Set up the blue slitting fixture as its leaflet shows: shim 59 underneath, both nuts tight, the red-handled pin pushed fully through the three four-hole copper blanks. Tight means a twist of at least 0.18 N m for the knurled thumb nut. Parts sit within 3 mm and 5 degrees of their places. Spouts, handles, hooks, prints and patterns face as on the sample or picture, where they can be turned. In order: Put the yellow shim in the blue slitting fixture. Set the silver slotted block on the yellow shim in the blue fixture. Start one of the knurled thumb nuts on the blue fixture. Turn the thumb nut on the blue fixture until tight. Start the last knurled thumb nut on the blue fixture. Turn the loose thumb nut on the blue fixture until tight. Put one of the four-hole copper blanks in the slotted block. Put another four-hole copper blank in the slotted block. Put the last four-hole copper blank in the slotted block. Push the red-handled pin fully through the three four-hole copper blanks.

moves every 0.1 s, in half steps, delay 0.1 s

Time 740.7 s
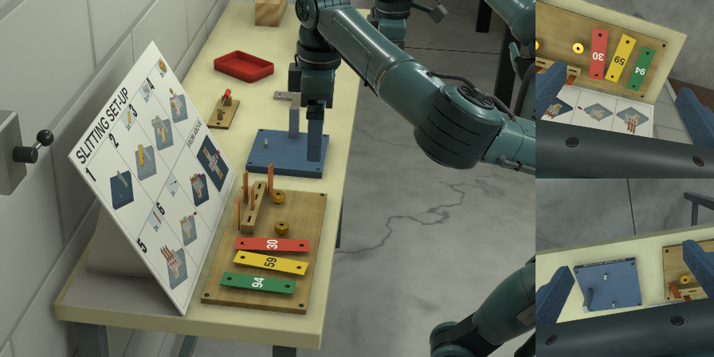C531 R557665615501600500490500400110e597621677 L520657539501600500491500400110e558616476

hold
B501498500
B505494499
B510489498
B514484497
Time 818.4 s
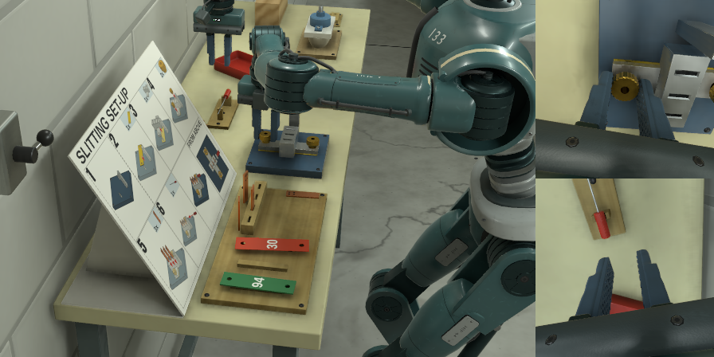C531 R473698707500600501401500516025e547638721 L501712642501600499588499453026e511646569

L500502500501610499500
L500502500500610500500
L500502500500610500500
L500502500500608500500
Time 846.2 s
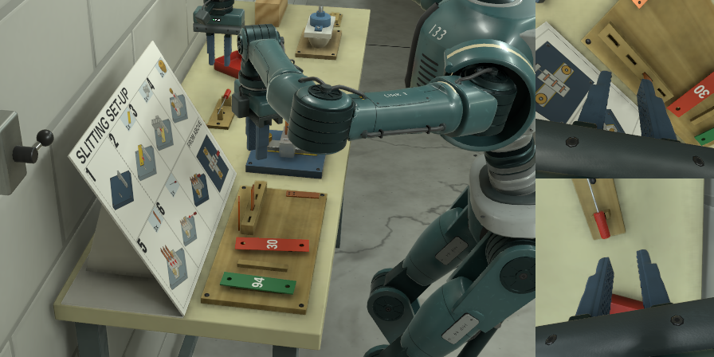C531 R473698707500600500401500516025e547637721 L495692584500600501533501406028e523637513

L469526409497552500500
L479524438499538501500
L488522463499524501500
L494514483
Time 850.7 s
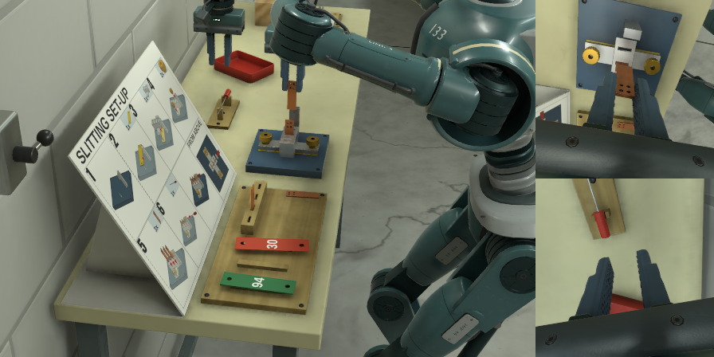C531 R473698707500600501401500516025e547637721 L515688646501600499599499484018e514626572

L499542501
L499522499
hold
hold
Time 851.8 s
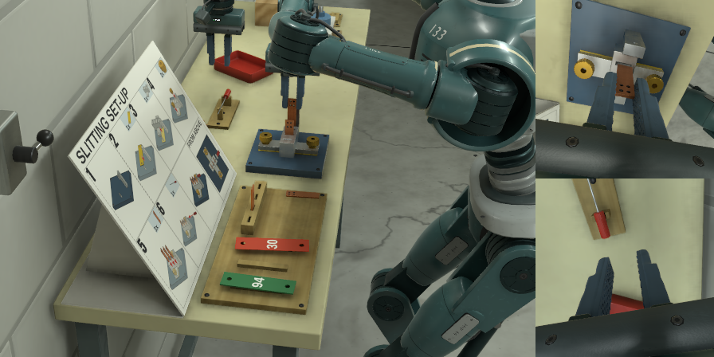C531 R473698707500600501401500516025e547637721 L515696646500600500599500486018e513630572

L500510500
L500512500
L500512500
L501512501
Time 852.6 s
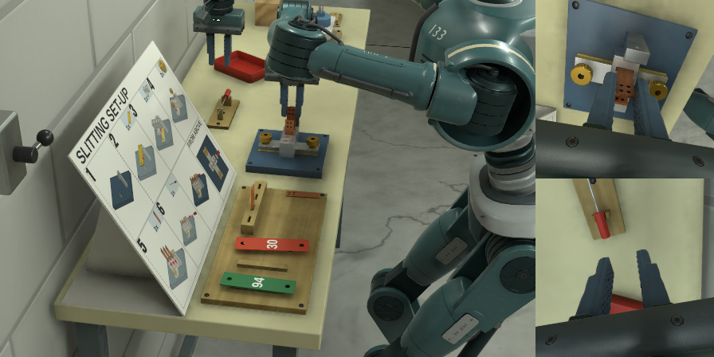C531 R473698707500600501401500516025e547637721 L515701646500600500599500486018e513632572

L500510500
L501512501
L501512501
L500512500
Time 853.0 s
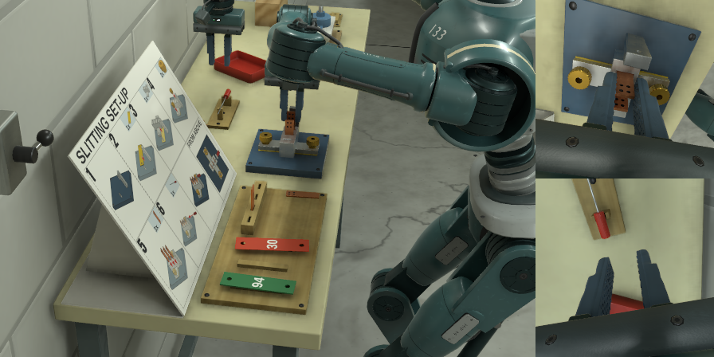C531 R473698707500600501401500516025e547637721 L515703646500600500599500486018e513633573

L500510500
L500510500
L500508500
hold
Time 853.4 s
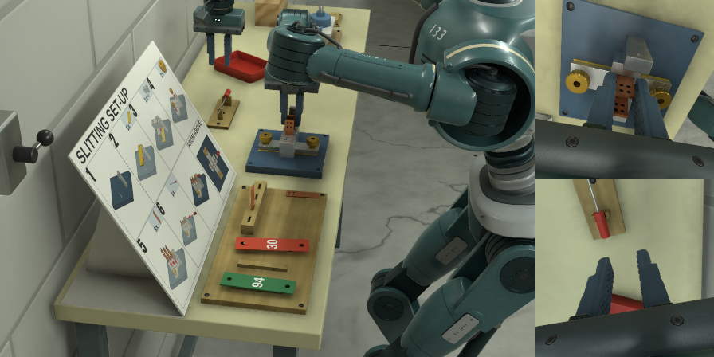C531 R473698707500600501401500516025e547637721 L515705646500600500599500485018e512634573

hold
L500500500500500500500
hold
hold
hold
L500500500500500500510
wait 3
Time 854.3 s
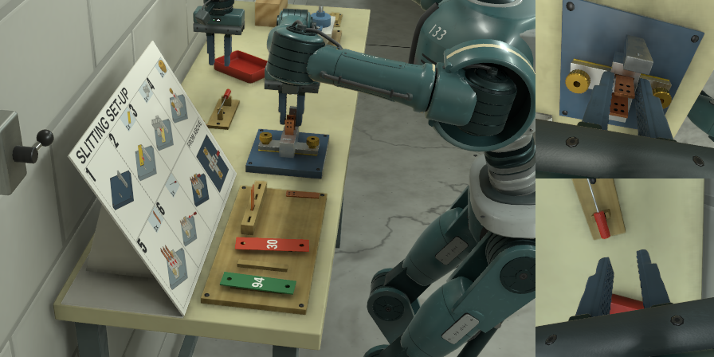C531 R473698707500600501401500516025e547637721 L515705646500600500599500485028e512634573

hold
hold
hold
R504504487 L500484500
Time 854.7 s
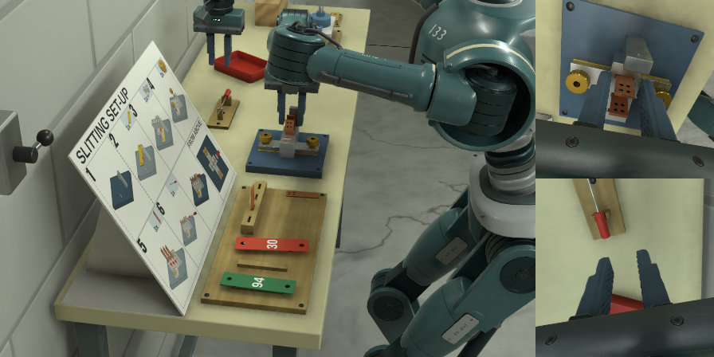C531 R473698707500600501401500516025e547637721 L515704646500600499599500485028e512634573

R511508472 L500466500500496500500
R516516460500498500500 L494454492496480496500
R516522457 L485452480490460490500
R511526469500498500500 L479456458484438488500
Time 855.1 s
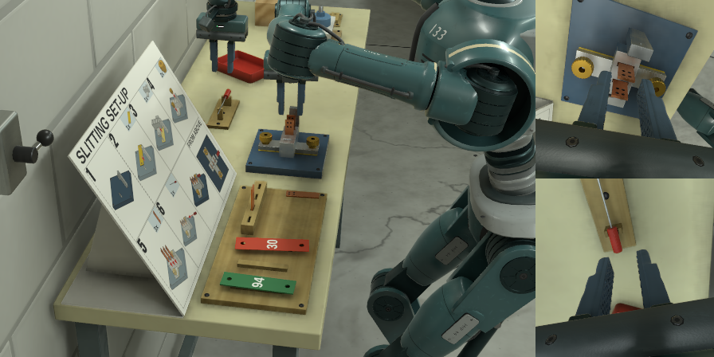C531 R476701699500600501401500515025e548637722 L513696644504600496600496501028e513630572

R507522481 L479466433480420483500
R503512491 L483486417478414482500
R500504497 L490504410477412481500
L497516411476412482500
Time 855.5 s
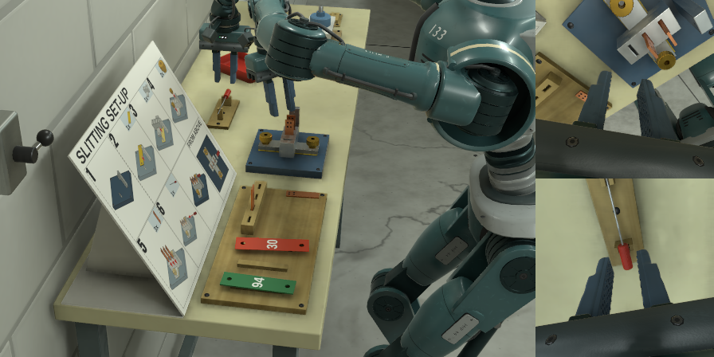C531 R477704697500600501401500514025e548638722 L510692627522597488578489561028e512629561

L500526411476410482500e499506426
L504534415477410481500
L507538421478418482500
L511546428486446489500
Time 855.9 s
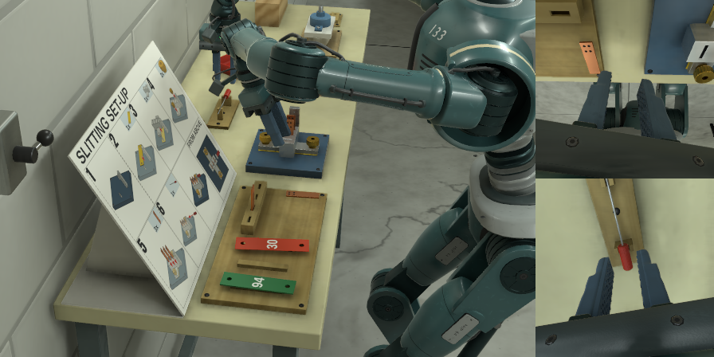C531 R477704697500600500401500514025e548639722 L510699608542590493522497598028e512631543

L517550436493474496500
L518542456
L514530477
L508516491499500499500
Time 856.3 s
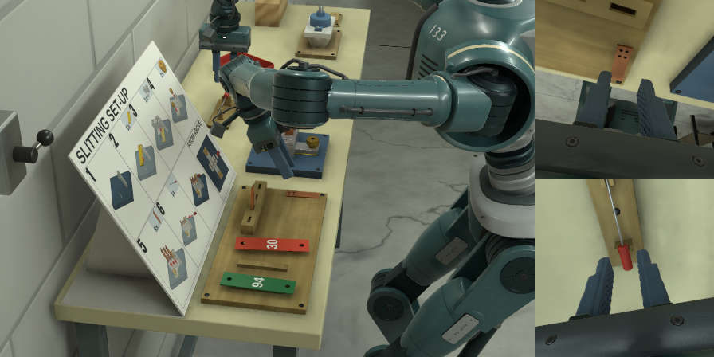C531 R477704697500600500401500514025e548639722 L514708598545589496510500599028e514635533

hold
hold
hold
L510508498
L520518497
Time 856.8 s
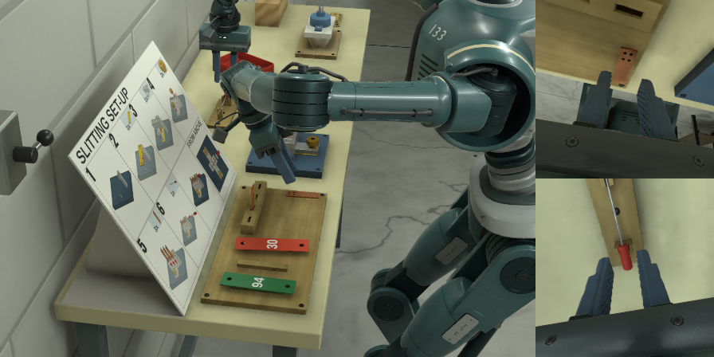C531 R477704697500600500401500514025e548639722 L515709598545589495510500600028e514636533

L517526497
L507530498
L500532500
L497528500
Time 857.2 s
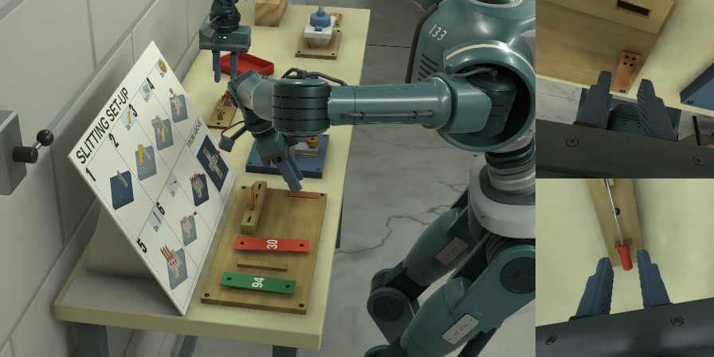C531 R477704697500600500401500514025e548639722 L517714597545589495510500600028e513639533

L500516500
hold
hold
L500502500501500501480
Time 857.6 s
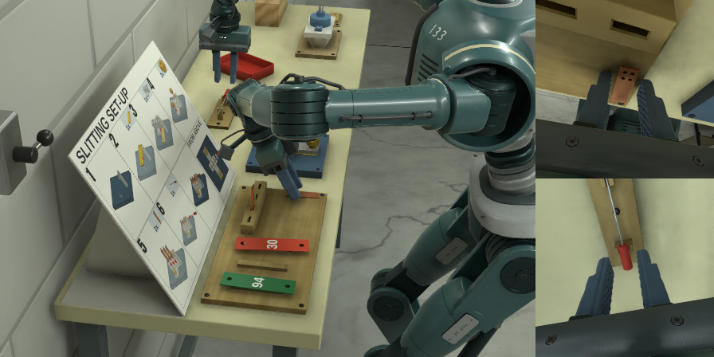C531 R477704697500600500401500514025e548639722 L517717597545589495510500600028e513640533

hold
hold
L501502504500500500500
hold
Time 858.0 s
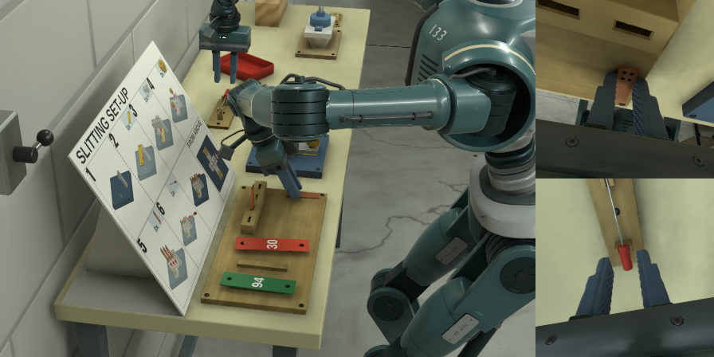C531 R477704697500600500401500514025e548639722 L517717597545589495510500600018e513640533

hold
hold
R503514511 L500484500
R506526523500502500500 L500466500501502501500
R506532523 L497456503509508505500
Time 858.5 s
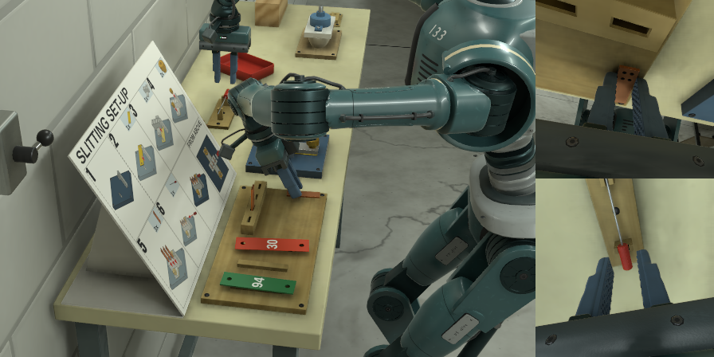C531 R478707699500600500401500515025e548640723 L517714597544590496510500599017e514638533

R503532517 L497458506516514512500e511468480
R500532511 L493462516530528523500e516470466
R500528508 L491466530545542535500
R501516504 L488468541553548540500
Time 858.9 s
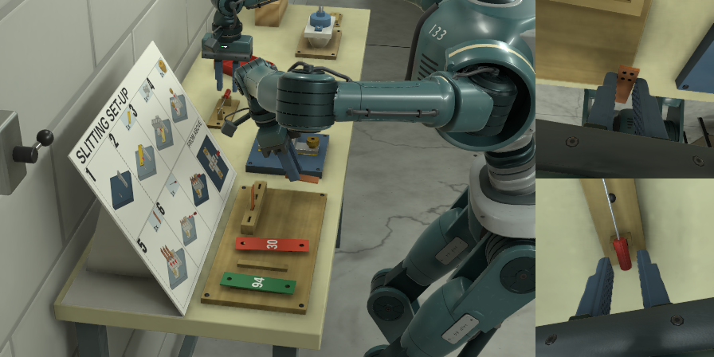C531 R478713702500600500401500515025e549643723 L516706600532595506527485595017e517633526

L488470550557550544500
L490474557557552544500
L490476560557552544500
L491478561557552544500
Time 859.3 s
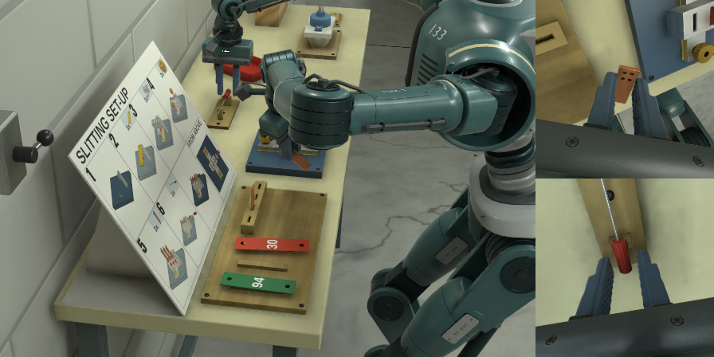C531 R478715702500600500401500515025e549643724 L513699613507590544573465559017e521637516

L495480559557552544500
L498482559557552544500
L498484559557552544500
L498488551550546540500
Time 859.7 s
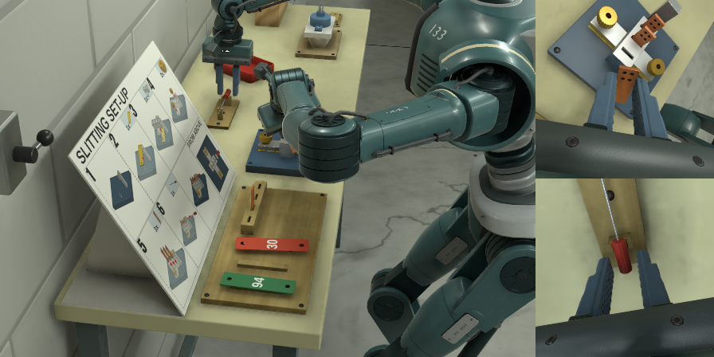C531 R478715702500600500401500515025e549643724 L513695627505564577597479511017e524650511

L499494541542538535500
L501498528532528525500
L500502517520518517500
L500502506509508508500
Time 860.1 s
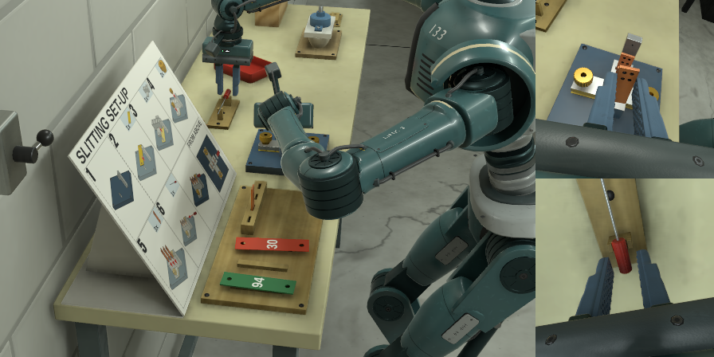C531 R478715702500600500401500515025e549643724 L513694633512546588599497488017e525663513

hold
L500500500
L500500500500502500500
hold
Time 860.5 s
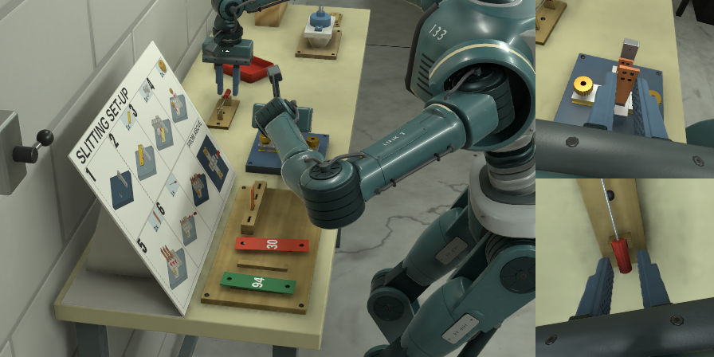C531 R478715702500600500401500515025e549643724 L513694634513544589599500485017e525664513

hold
L501502501
L503504503
L501508504501502499500
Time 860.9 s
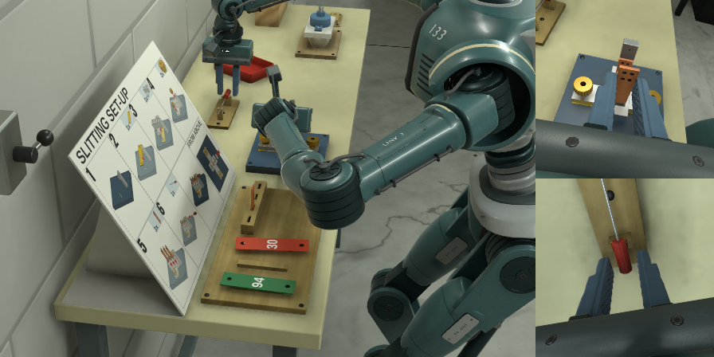C531 R478715702500600500401500515025e549643724 L513694634514544589599500485017e525664513

L501510504
L501512501
L500512500
L500510500
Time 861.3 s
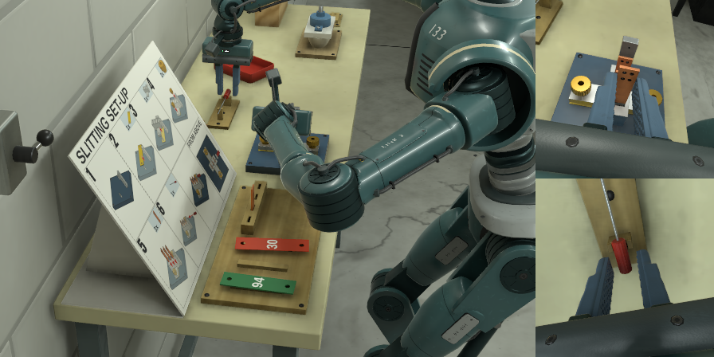C531 R478715702500600500401500515025e549643724 L513697634515544589599499484017e525666514

L500512500
L501516501
L501514501
L501510501
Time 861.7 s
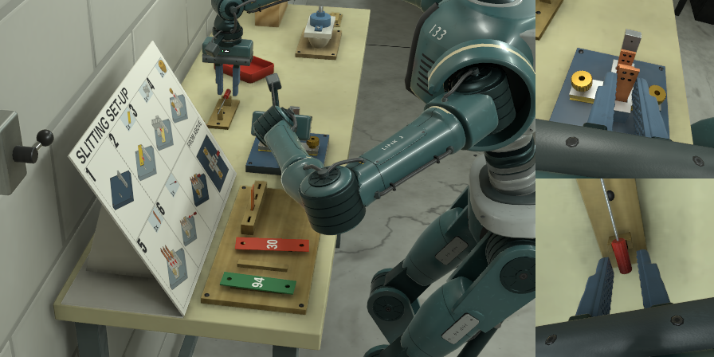C531 R478715702500600500401500515025e549643724 L513699634515544589599500484017e526667514

L501510501
L501512501
L501512501
L501510501
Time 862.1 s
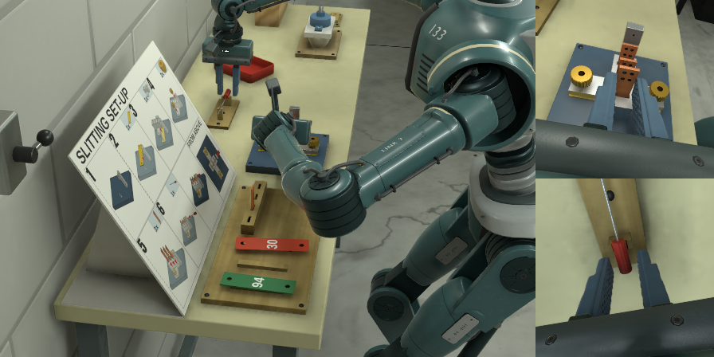C531 R478715702500600500401500515025e549643724 L513702634515544589599500484017e526669514

L501510501
L501512501
L501512501
L501508501
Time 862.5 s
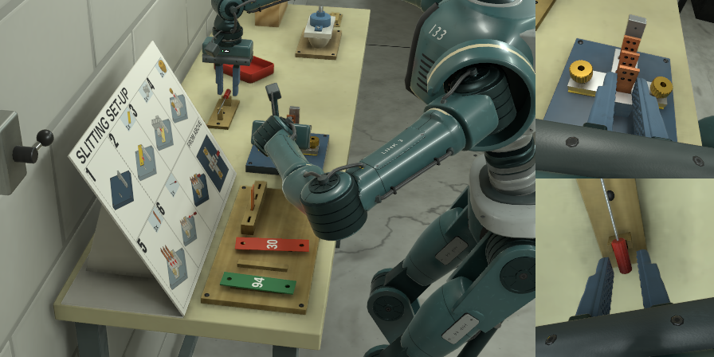C531 R478715702500600500401500515025e549643724 L513704634514544589599500484017e526670514

L501504501
hold
hold
L500500500500500500500
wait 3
L500500500500500500511
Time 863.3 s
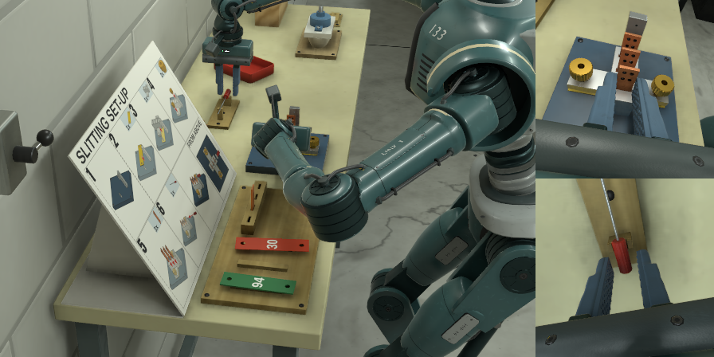C531 R478715702500600500401500515025e549643724 L513705634514544589599500484017e527670514

hold
hold
hold
hold
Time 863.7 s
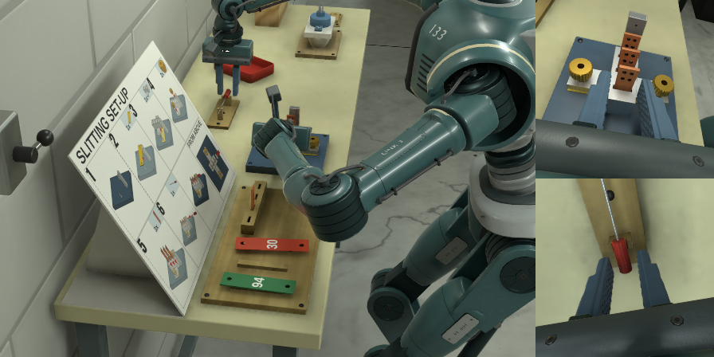C531 R478715702500600500401500515025e549643724 L513705634514544589599500484028e527670514

hold
R500500500500500500475
hold
hold
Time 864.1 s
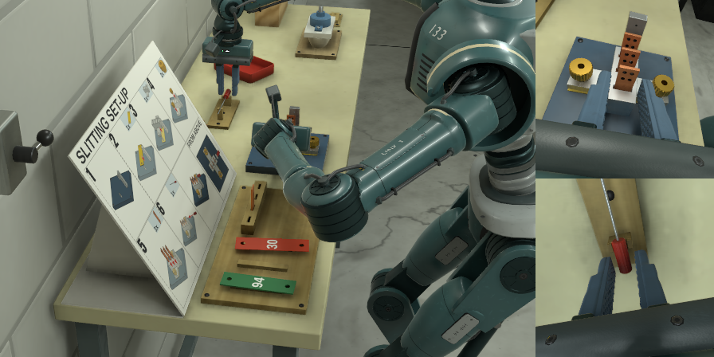C531 R478715702500600500401500515011e549643724 L513705634514544589599500484028e527670514

hold
hold
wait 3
R503484500 L498488490494500500540
R507466498 L498476479487498499540
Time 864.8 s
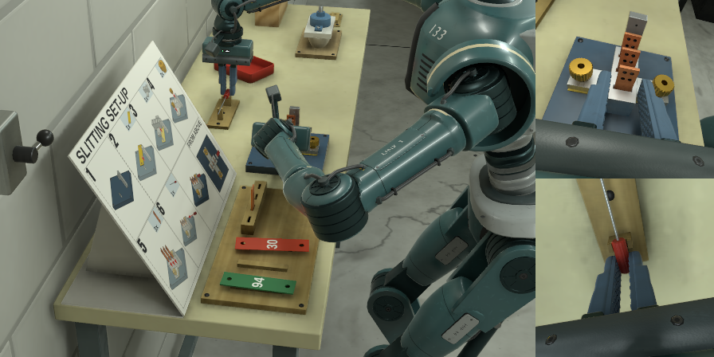C531 R479714702500600501401500515010e549643724 L513704633514545588599500484030e526669514

R531454494 L497474477484488485540
R559452490 L497480483484474468540
R583460486 L497482483481460451537
R603470482 L495482482478448437500
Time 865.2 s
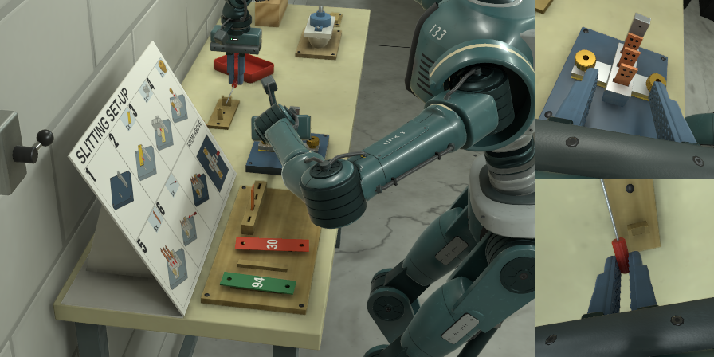C531 R487705700499600501401499515010e558638731 L512699629511553584598482499062e525658511

R611480480501502499500 L497482483476444430500
R610490481e571494538 L497482483475442428500
R597498483500500497500e557498527 L497484483475442428500e495442509
R580504486e549504522 L498484482476440427500e495448509
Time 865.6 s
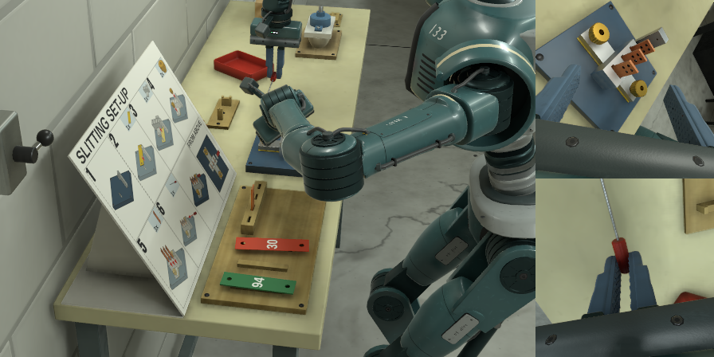C531 R511701696499600501401499516010e574637740 L511695625507564577568441543085e524646511

R556510490 L498484482477440428500
R534514494 L498486482477438431500
R515508495 L497486483479434435500
L497486483480428440500
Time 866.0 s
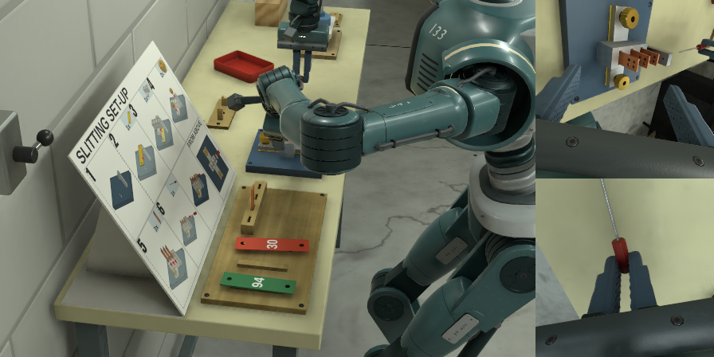C531 R522703694500600501401500516010e579638742 L511692621509573567495433574085e524637512

R500500500 L498488482479426441500
L498488482479428441500e504452510
L498488482481428442500
L498486482481428442500
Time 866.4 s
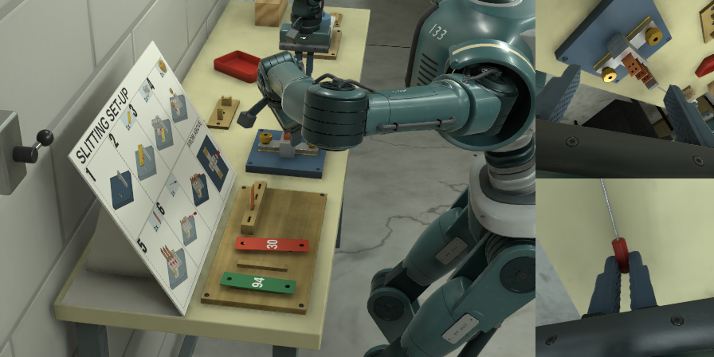C531 R522703694500600501401500516010e579638742 L510689617508579560437457565085e525627513

L498488484483434448500
L500490486484444456500
L500492489489460468500
L500496494494476480500
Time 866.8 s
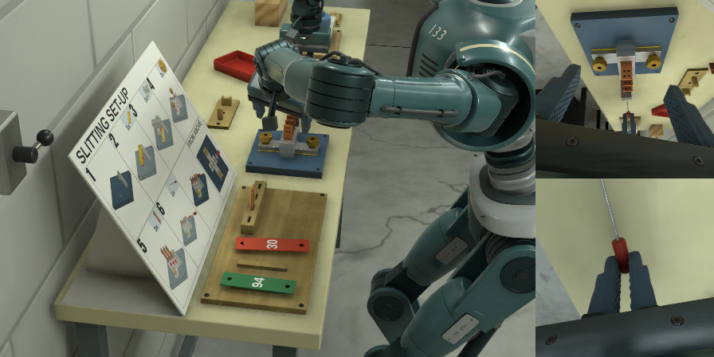C531 R522703694500600501401500516010e579638742 L510687614511584554404495528085e526622514

L500498497496488490500
hold
L500500500
hold
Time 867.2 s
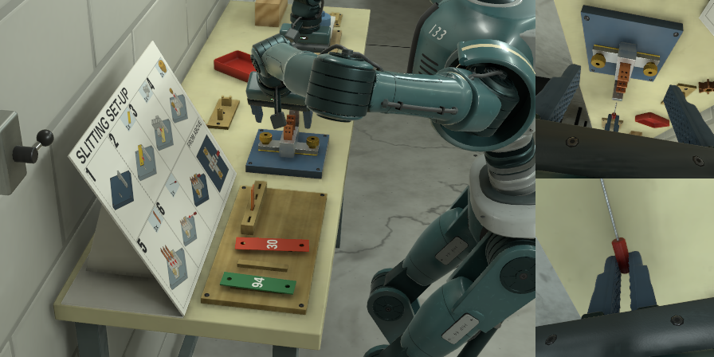C531 R522703694500600501401500516010e579638742 L510686613512584553403500522085e526621515

hold
R500500497
R500500494
R498500490
R497498489
R498498487
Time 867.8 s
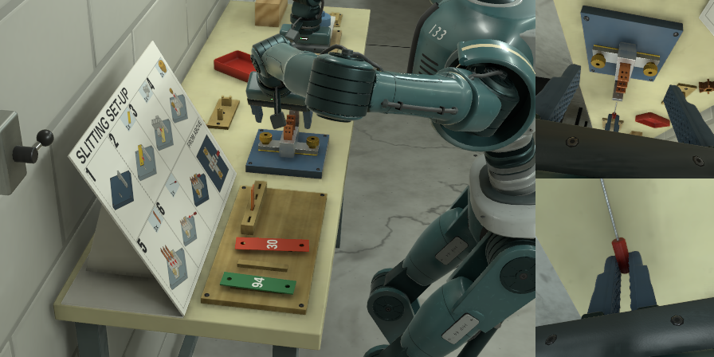C531 R522703692500600501401500516010e577638741 L510686613512584553403500523085e526621515

R498500487
R498500490
R498500490
R497500489
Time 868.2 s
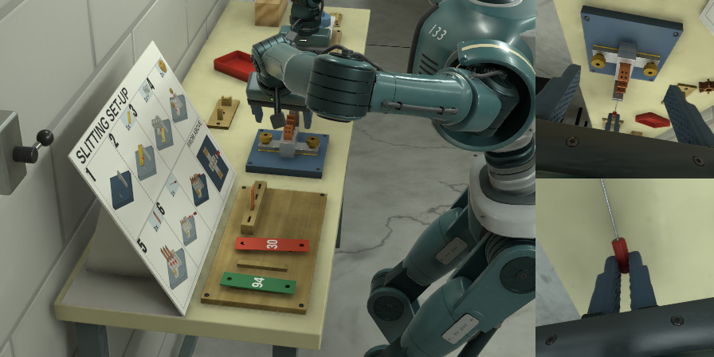C531 R521702690500600501401500516010e575638741 L510686613512584553403500523085e526621515

R497500489
R500500489
R500500489
R498500490
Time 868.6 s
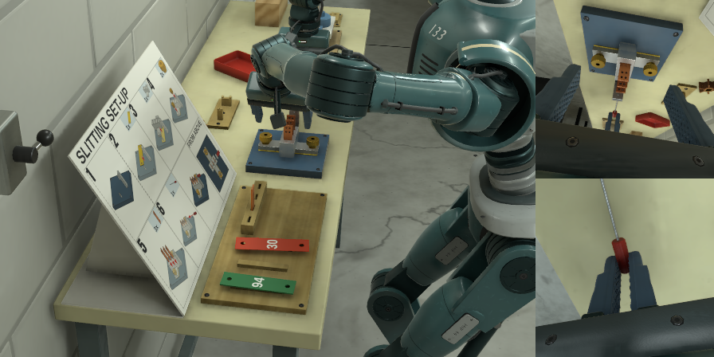C531 R521702687500600501401500516010e573637740 L510686613512584553403500523085e526621515

R497500489
R498500487
R500500489
R498500490
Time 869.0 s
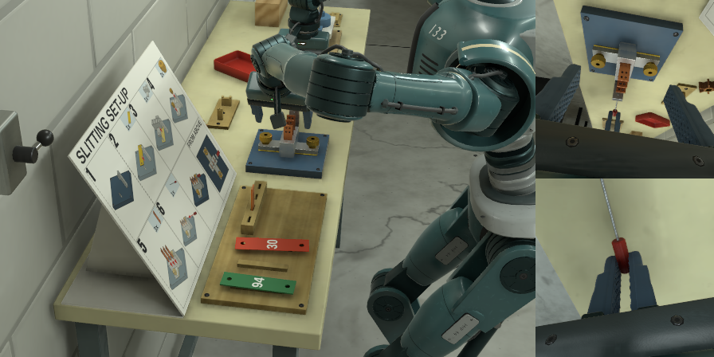C531 R521702684500600501401500516010e571637739 L510686613512584553403500523085e526621515

R498500490
R497500486
R497500480
R497500483
